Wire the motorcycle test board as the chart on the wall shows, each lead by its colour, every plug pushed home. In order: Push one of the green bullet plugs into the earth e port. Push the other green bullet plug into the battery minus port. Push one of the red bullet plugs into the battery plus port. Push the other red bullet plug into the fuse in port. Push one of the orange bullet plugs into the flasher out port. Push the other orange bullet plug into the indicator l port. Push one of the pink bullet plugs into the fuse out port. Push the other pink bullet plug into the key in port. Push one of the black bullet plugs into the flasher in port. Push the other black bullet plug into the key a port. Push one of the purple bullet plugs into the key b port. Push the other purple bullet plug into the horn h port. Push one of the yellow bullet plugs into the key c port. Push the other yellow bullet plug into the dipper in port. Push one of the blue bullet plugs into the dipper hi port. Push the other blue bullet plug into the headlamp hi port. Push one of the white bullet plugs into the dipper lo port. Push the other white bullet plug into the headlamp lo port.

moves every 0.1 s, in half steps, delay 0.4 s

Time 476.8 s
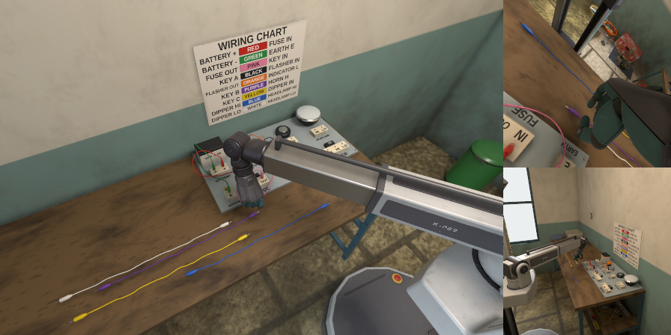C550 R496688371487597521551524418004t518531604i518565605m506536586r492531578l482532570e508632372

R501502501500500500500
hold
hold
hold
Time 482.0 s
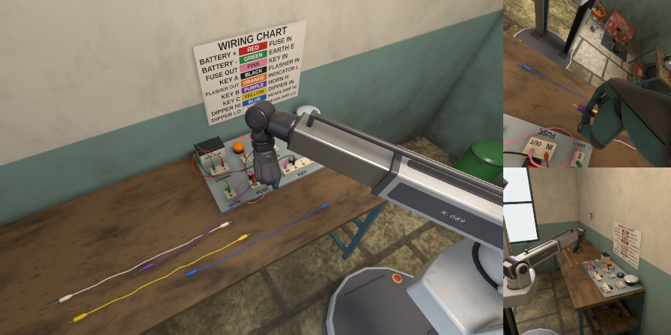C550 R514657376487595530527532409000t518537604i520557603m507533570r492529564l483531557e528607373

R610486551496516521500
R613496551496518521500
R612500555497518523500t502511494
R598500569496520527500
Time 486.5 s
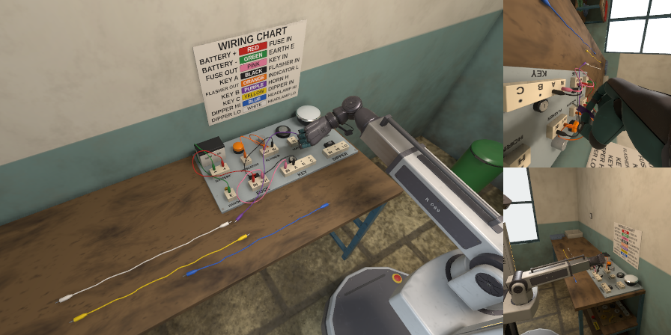C550 R544674432436566540447500415000t519537605i519556603m507533570r492529564l483531557e600642416

R501536501e500538500
R500526503e499528501
R499514501
R500504500
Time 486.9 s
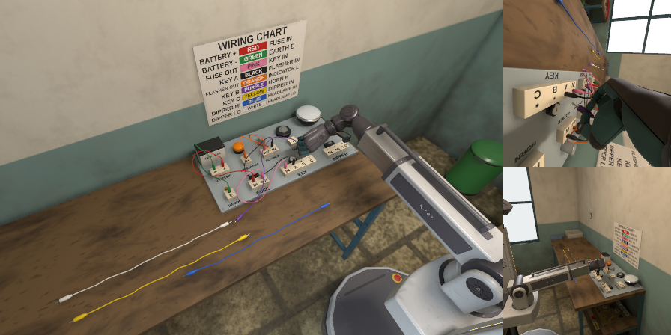C550 R544684432436566540447500415000t519537605i519556603m507533570r492529564l483531557e600651416

hold
hold
hold
hold
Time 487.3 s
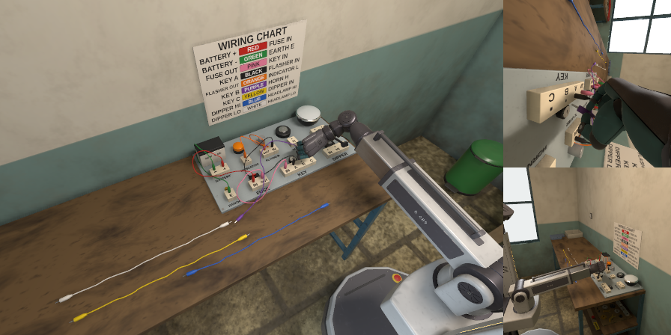C550 R544689432436566540447500415000t518537605i519556603m507533570r492529564l483531557e600657416

hold
R499510501499500504500
R496518501499500507500
R496518501
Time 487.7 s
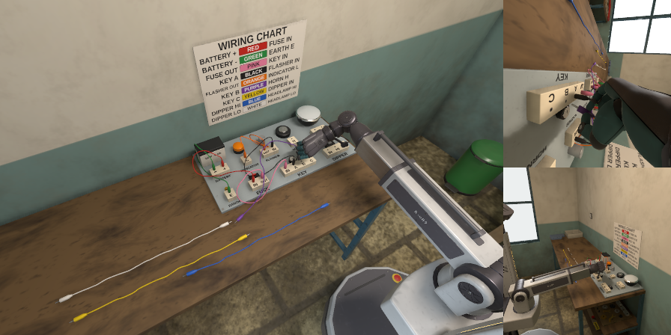C550 R544689432436566540447500415000t518537605i519556603m507533570r492529564l483531557e600657416

R499512501
R501506501
hold
hold
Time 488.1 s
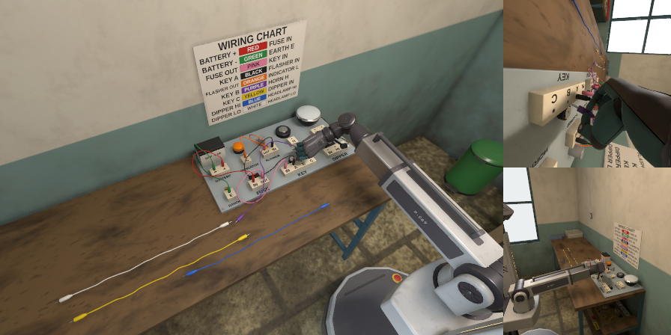C550 R544691432435564540447499415000t518537605i519556603m507533570r492529564l483531557e600660416

Rt501506496i501494496
Rt501507496
Rt502509495i502493495
Rt502510495i502492495
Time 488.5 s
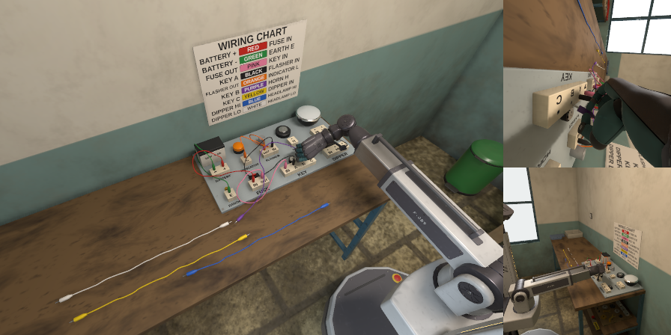C550 R543693432434564540447498415000t517537605i519556603m507533570r492529564l483531557e600661416

Rt502511494i502491494
hold
Rt501507496i499494496
Rt501505498i501496498
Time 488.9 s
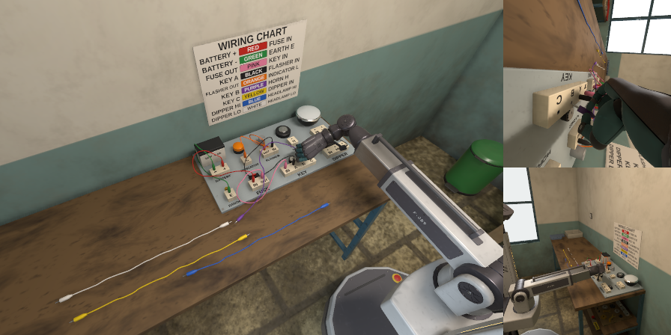C550 R543693432434564540447498415000t517537605i520556602m507533570r492529564l483531557e600661416

Rt501505497
hold
hold
hold
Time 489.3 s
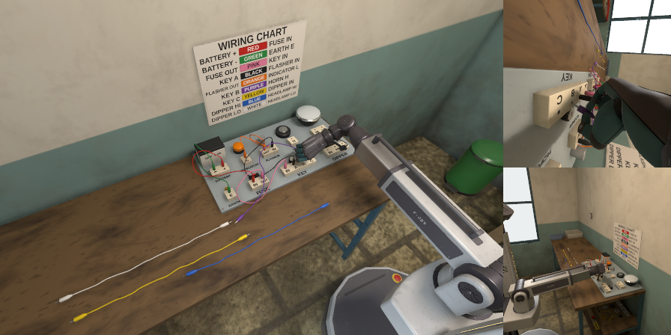C550 R543693432434564540447498415000t518537605i519556602m507533570r492529564l483531557e600661416

hold
R503498500506500508500t500504498i500496498m500500501l501500501
R507496499509500517500i500497498m500500502r499500500l501500502
R507498499t500503498m500500503r499500501l501500503
R504502499501500504500m500500504r499500502l501500504
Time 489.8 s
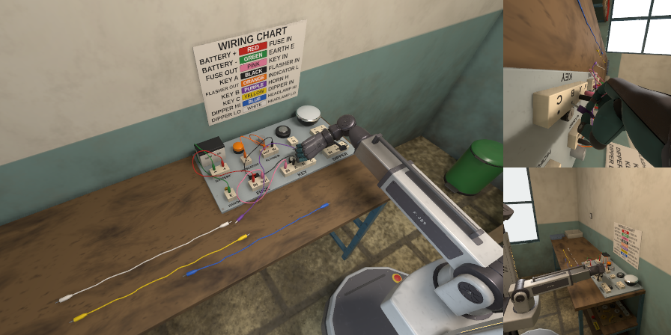C550 R543693432434564540447498415000t518537605i520556603m507533570r492529564l483531557e600661416

R503504500i501498499m500500504r500500502l501500504
R501506501501500501500m500501504r500501502l500500504
R506504500509500511500i500498499
R508502497514500523500m500501502l500501503
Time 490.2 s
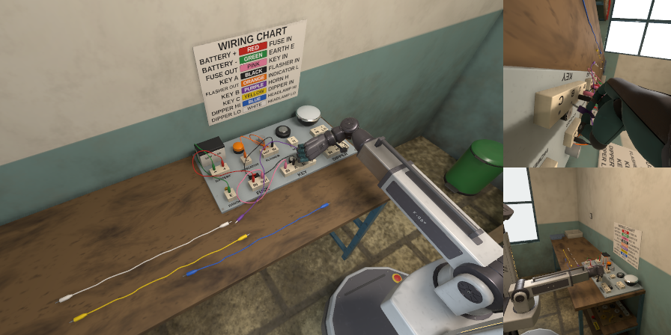C550 R544692432430558542447498415000t518537605i519556603m507533572r492529565l483531557e603663414

R510500496517502528500i500497499
R508500497517502525500i501496498l501500501
R508500497513500518500t501504498m500500499r500499498l501500499
R508500497509500511500m500499497r500499496
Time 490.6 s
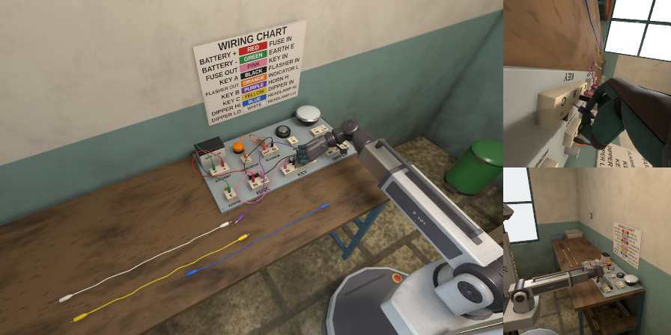C550 R544693432428554543448498415000t517537604i520556603m507533576r492530569l483530561e604665413

R508500497t501503499i500497499m500499498r500500497
R508500497i500497498
Rm500500501r499500500l501500502
Rm500501502r499500501
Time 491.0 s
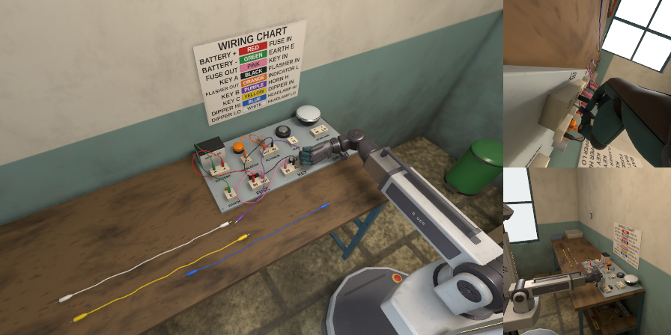C550 R546692431420535549447499415000t518537605i520556603m507534577r492530569l483531562e610672408

Rm500501503
Rr500500501l501501502
hold
hold
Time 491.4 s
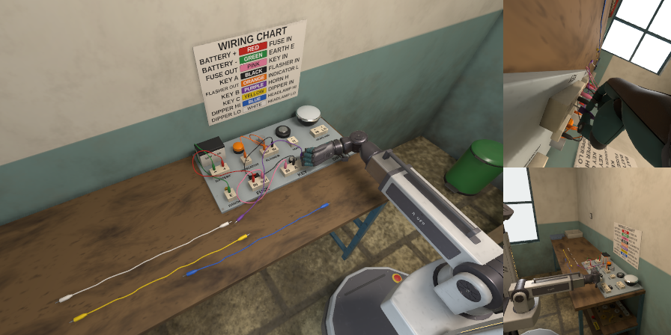C550 R547692430420533550447499415000t518537605i519556603m507533575r492530567l483531561e611673407

hold
hold
hold
hold
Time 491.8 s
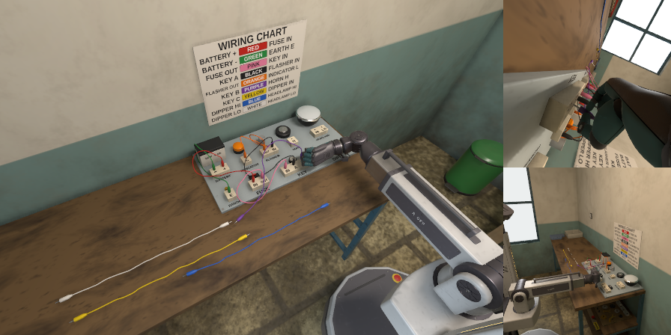C550 R547692430420533550447499415000t518537605i519556603m507534578r492530570l483531563e611673407

R497494503496500493500
R494488506489500483500
R490488507483500472500
R487494510479500465500
R489496509480500466500
R492498509484500473500
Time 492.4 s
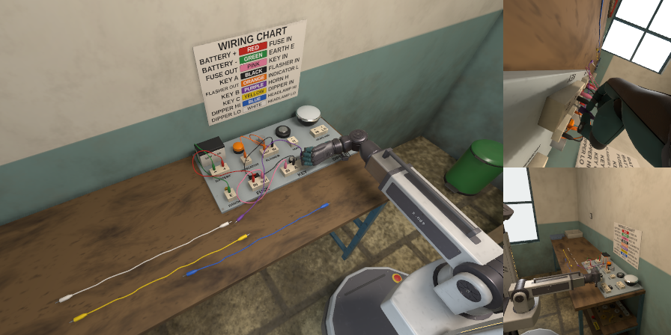C550 R547691430421537549447499415000t518537605i519556603m507534578r492530570l483531563e611672407

R496498504490498484500
R497500503493498493500
hold
R501500501500500500500
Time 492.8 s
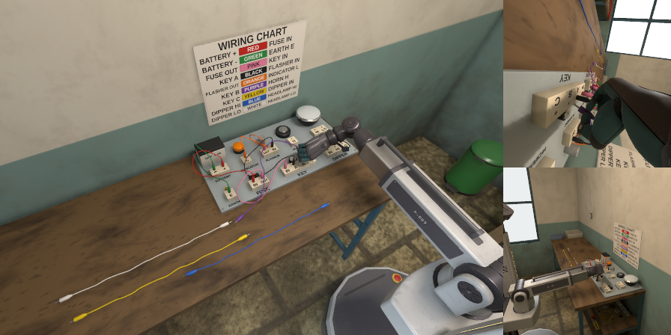C550 R545691431432560542447500415000t518537605i519556603m507534578r492530570l483531563e603661413

hold
hold
hold
R499504501506500506500
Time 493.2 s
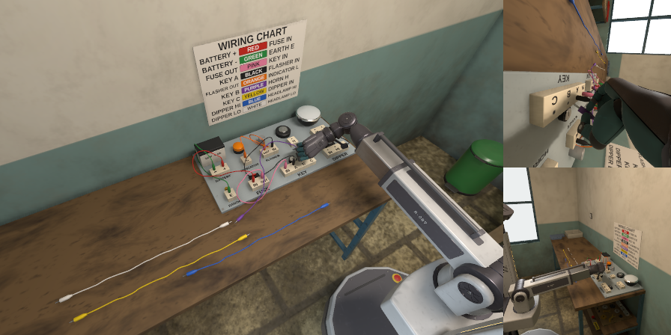C550 R544691432435566539448499415000t518537605i519556603m507534578r492530570l483531563e600659416

R499508501513500513500
R499508501516500516500
R500508500514500514500
R500508500509500508500
R500508500
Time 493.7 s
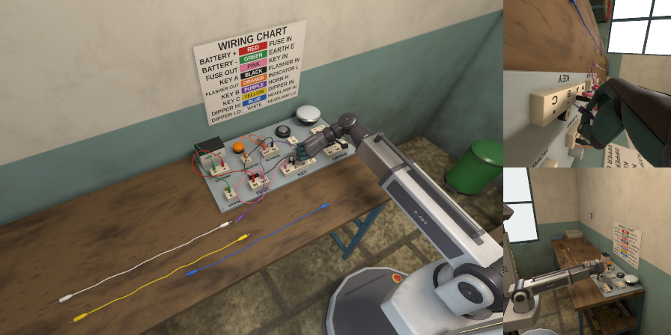C550 R544691432435565540448499415000t518537605i519556603m507534578r492530570l483531563e601659415

hold
R500502503
hold
hold
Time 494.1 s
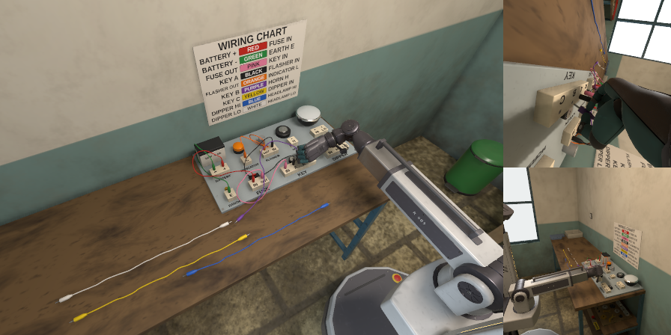C550 R544692432429553546447503415000t518537605i519556603m507534578r492530570l483531563e603664412

hold
hold
hold
hold
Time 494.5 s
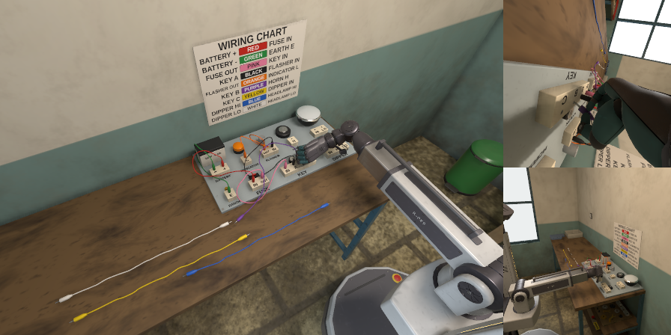C550 R544693432429553546447503415000t518536605i519556603m507534578r492530570l483531563e603665412

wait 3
R501504501
hold
R501504501
hold
hold
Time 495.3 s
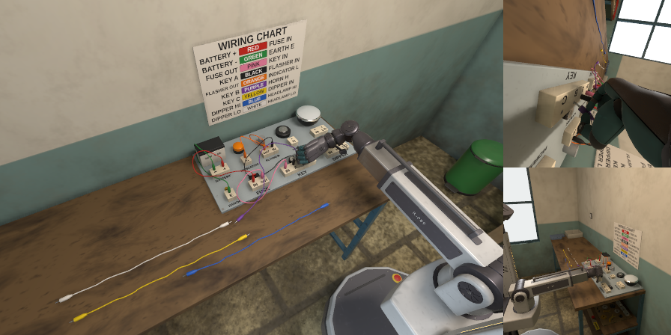C550 R544693432429553546447503415000t518536605i519556603m507534578r492530570l483531563e603665412

hold
Rt499503498
hold
hold
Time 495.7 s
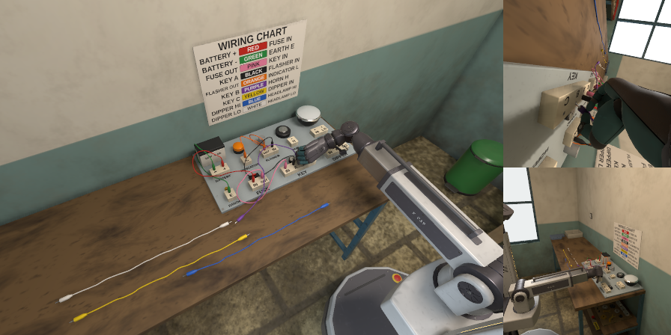C550 R544694432429553546447503415000t518537605i519556602m507534578r492530570l483531563e603665412

hold
hold
hold
hold
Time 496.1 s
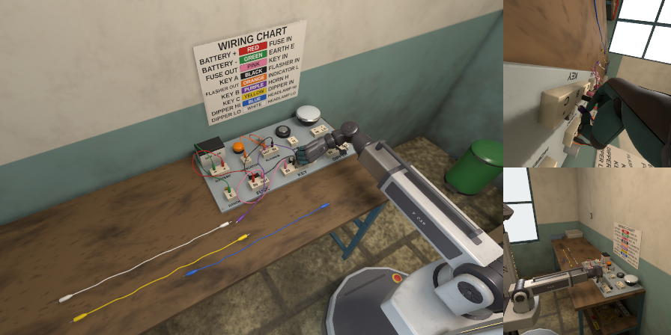C550 R544694432429553546447503415000t518537605i519556602m507534578r492530570l483531563e603665412

R503498500504500516500
R506496497509500528500
R507498499507500521500
R506502500
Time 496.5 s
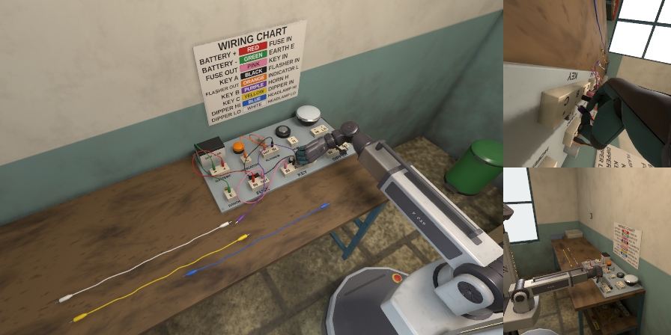C550 R544694432429553546447503415000t518537605i519556602m507534578r492530570l483531563e603665412

R503504500i500499500
R503506500501500501500
R503504500506500508500
R507502499509500514500t501503498i501498499
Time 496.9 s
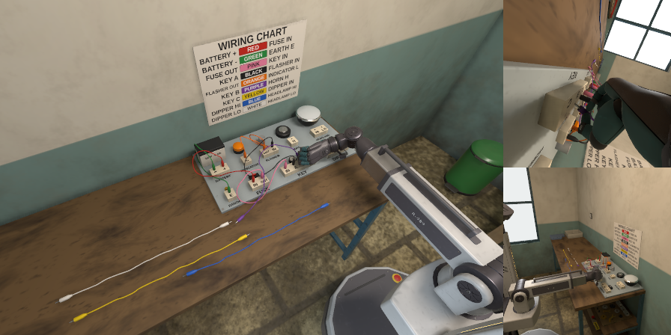C550 R544693431423542548447500415000t517537605i519556602m507534578r492530570l483531563e607670410

R508500497506500511500
R506498497503500506500t500502499
R506500497i500499499
R507500499t500502499i500498499m500500499r500500498l501500500
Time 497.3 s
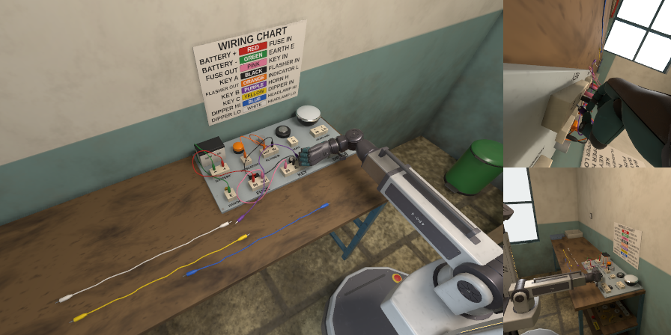C550 R545693431421536549447500415000t517539604i519555602m507534578r492530570l483531563e608672409

R507500499t500502499m500499498r500500497l501500499
R507500499t500503499i500497499m500499496r500500496l501500498
Rm500499496r500499496l501500497
R503500500t500501500i500499500r499500496
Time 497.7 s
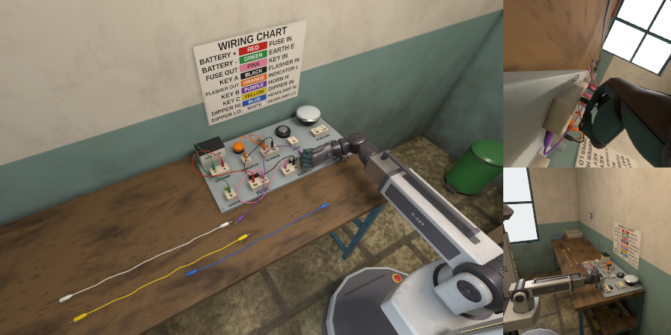C550 R546693430420532550447500415000t518541603i520554602m507534578r492530570l483531563e610674407

Rm500500501r499500499l501500501
Rm500501503r499500502l501500503
Rl501500504
Rm500501503r500500502
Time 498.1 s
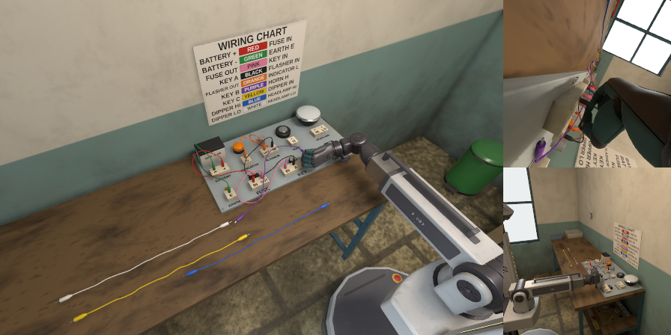C550 R547693430420532550447500415000t517541603i520553602m507533574r492529567l483531560e611674406

hold
Rl500501502
Rt501500500i500501500m500500502r500500501
Rt500496501i499506501m499501503r499501503l500500504
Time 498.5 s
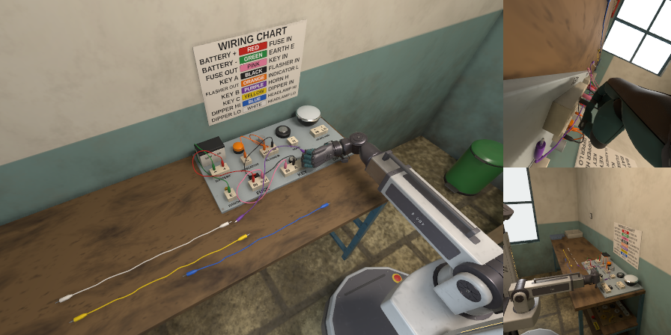C550 R547693429420532550447500415000t517541603i520553602m507533576r492529569l483531562e611674406

Rt500491501i499510503m499503505l500500505
Rt500491502i498509503m499503505r500501503l500501505
Rm500501503r500501503l501501504
Rt500497500m500500502r500501503l501501502
Ri500501500m500500502r500501503l500501502
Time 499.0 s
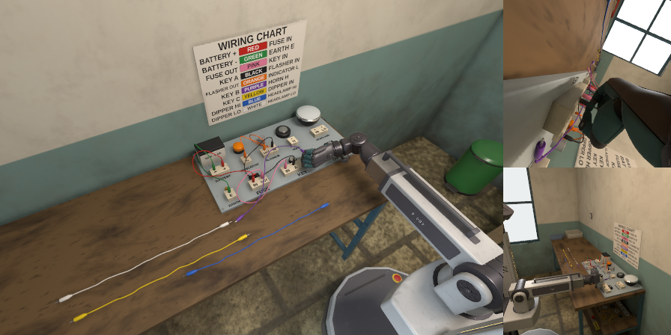C550 R547693429420532550447500415000t518540603i520555602m507534579r492530571l482531564e611674406

Rl500501502
R507498499499500499500m500500502
R514494494496500496500
R521482490493500490500
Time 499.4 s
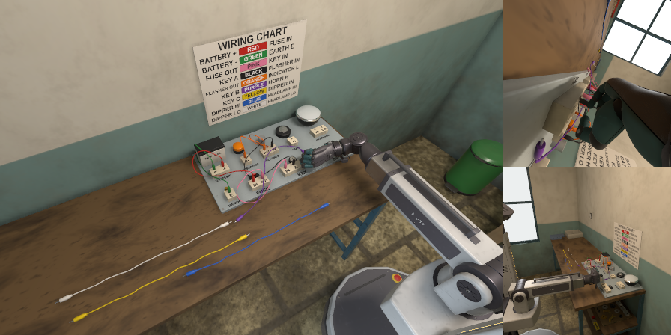C550 R547693429420532550447500415004t518531604i518564605m506536585r492531577l482532569e611674406

R525470486491500483500
R525454486486500475500
R524440487480500469500
R517438491482500470500
R508446497483500475500
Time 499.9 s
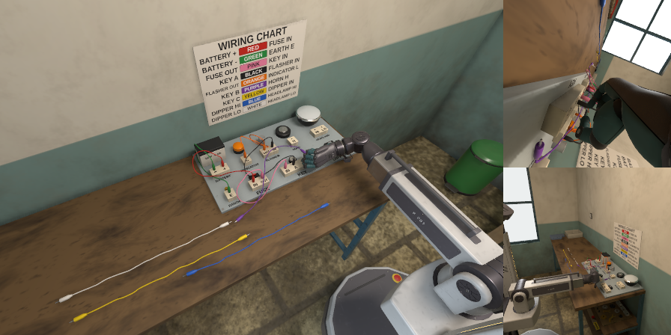C550 R550692428421536549447500415004t518531604i518564605m506536587r492532578l482532570e613671405

R503464500489500483500
hold
hold
hold
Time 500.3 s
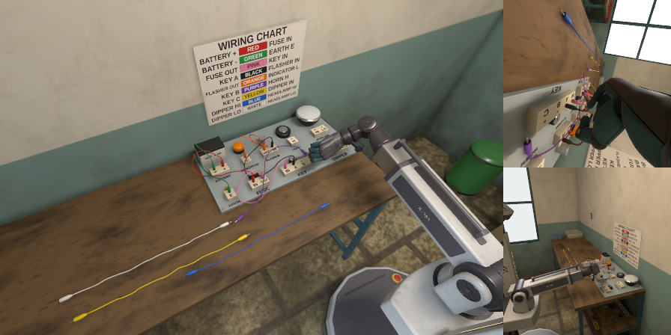C550 R555681425431557544447501415004t518531604i518564605m506536587r492532578l482532570e613654406

hold
hold
hold
R499502501
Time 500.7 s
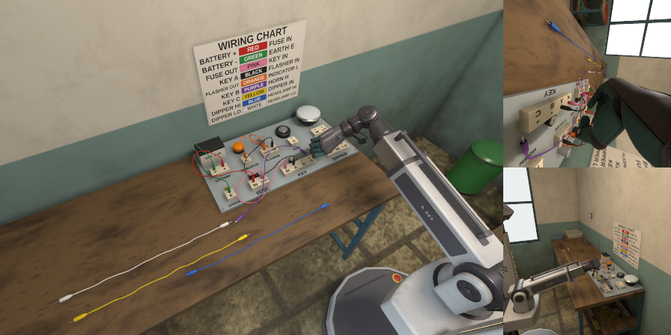C550 R556677424435565540447500415004t517531604i518564605m506536587r492532578l482532570e611648407

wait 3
R501496501
R501490501e503490500
R501482501e501482501
R500472503e499472501
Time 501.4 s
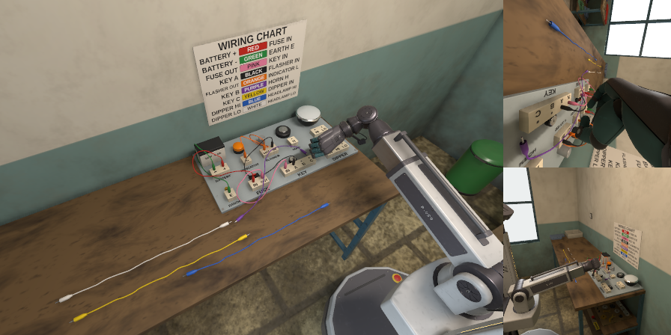C550 R555677424435564541447500415004t517531604i518564605m506536587r492532578l482532570e610648407

R500464503e499464501
R501458501e500458500
R501448501e500450500
R501448501e499452501
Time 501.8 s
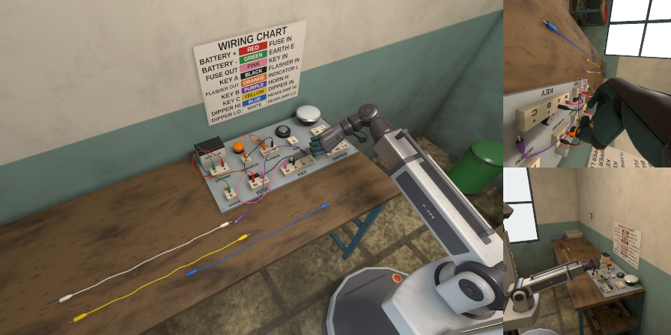C550 R555674424435564540447500415004t517531604i518564605m506536587r492532578l482532570e611646407

R501454501e500456500
R501462501e500462500
R500462503e499462501
R500460503e499460501
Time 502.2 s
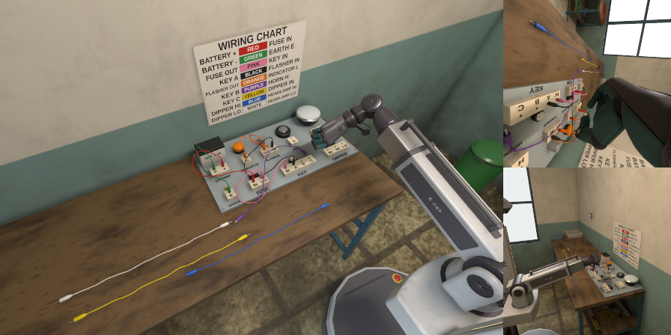C550 R555664424435564541447500415004t517531604i518564605m506536587r492532578l482532570e610636407

R501458501e500458500
R501456501e500456500
R501454501e503454500
R500458503e501458501
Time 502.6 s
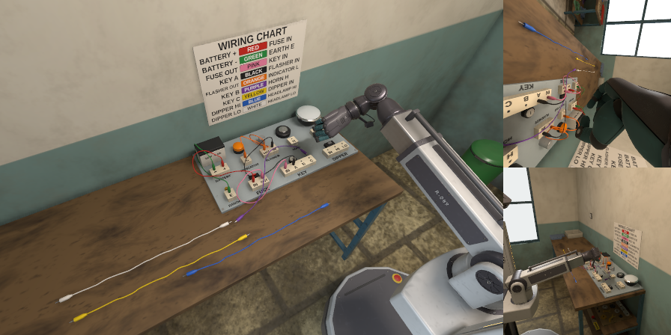C550 R555656424435564541447500415004t517531604i518564605m506536587r492532578l482532570e610627407

R500462503e501462501
R501466501e500466500
R501462501e500460500
R501454501e503454500
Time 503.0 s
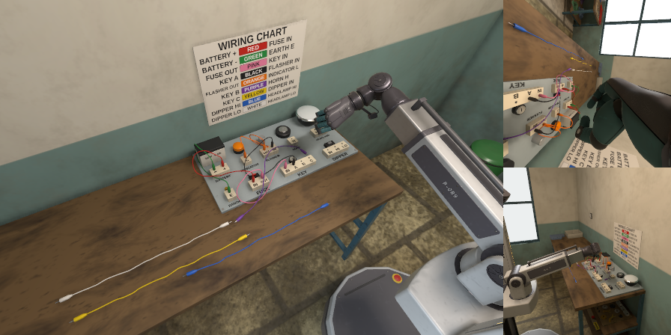C550 R555647424435564541447500415004t517531604i518564605m506536587r492532578l482532570e610618407

R500456503e501456501
R500458503e501458501
R501462501e500462500
R501458501e500458500
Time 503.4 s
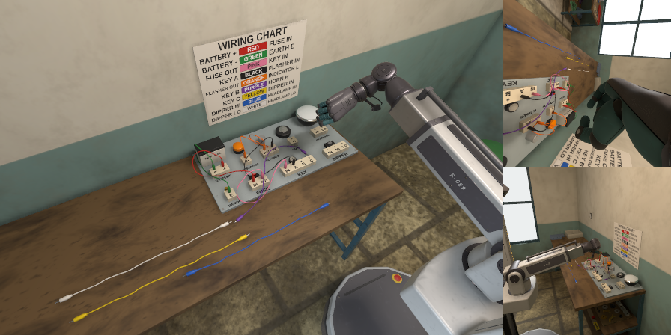C550 R555637424435564541447500415004t517531604i518564605m506536587r492532578l482532570e610609407

R501456501e503456500
R500460503e501460501
R500462503e501462501
R501466501e500466500
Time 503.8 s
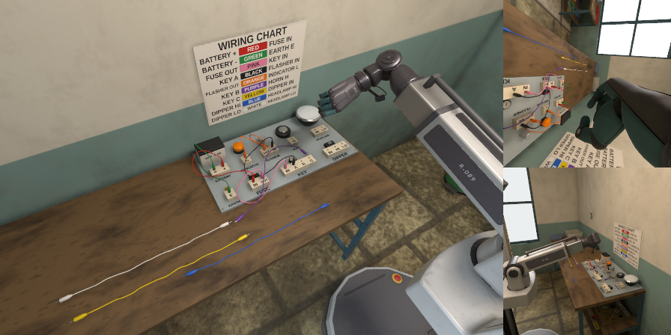C550 R555628424435564540447500415004t517531604i518564605m506536587r492532578l482532570e610600407

R501462501e500460500
R501460501e500460500
R500466503e500464500
R500474503e500472500
